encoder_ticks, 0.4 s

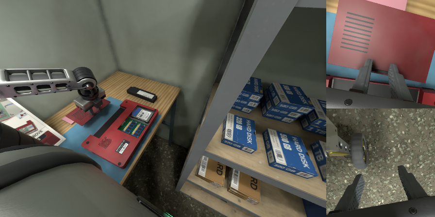R joints -39 0 10 54 -145 8 -51, -36 -281 498, 15 -5 -99, 15 -99 8, 60. L joints 95 97 -116 117 -119 80 117, 292 509 928, 0 34 -94, 100 1 0, 29. Torso joints 476. Base. Head 28 47. Camera 110 37 1348, 60 32 -73, 47 -88 0
1607,2053,2167,2663,399,2144,1468,60,3131,3153,726,3377,694,2956,3379,29,476,0,0,2048,2366,2583

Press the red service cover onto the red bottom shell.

1607,2053,2166,2662,400,2144,1468,60,3110,3044,737,3423,723,2987,3532,20,476,0,0,2048,2366,2583
